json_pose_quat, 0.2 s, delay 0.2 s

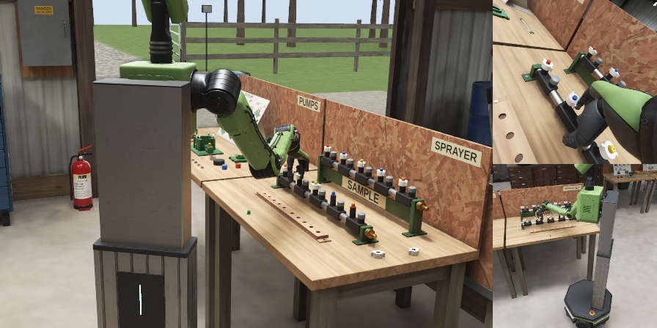R 648 -347 104, 1 0 -100, 87 -50 1, 36, tips 15 12 124, 13 84 125, 6 44 74, -10 40 66. Base. Camera -1493 -507 743, 95 16 -27, 17 -99 2
{"arm": {"position": [0.648, -0.347, 0.104], "rotation": [0.002, 0.865, 0.502, 0.003], "gripper": 0.036, "thumb": [0.015, 0.012, 0.124], "index": [0.013, 0.084, 0.125], "middle": [0.006, 0.044, 0.074], "ring": [-0.010, 0.040, 0.066]}, "base": [0.000, 0.000, 0.000]}

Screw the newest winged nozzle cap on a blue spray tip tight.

{"arm": {"position": [0.664, -0.323, 0.104], "rotation": [0.000, 0.845, 0.535, 0.002], "gripper": 0.033, "thumb": [0.015, 0.013, 0.124], "index": [0.015, 0.078, 0.125]}, "base": [0.000, 0.000, 0.001]}
